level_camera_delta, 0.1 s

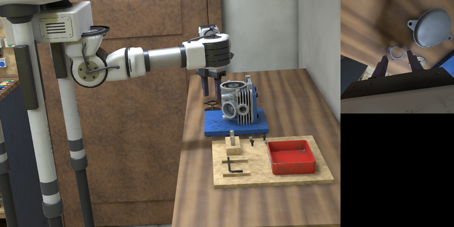R 104 622 1995, 0 100 -1, 65 -1 -76, 53. Base. Camera 657, -3 32 95, 100 8 0

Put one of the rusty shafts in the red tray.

R500494500 B500500500
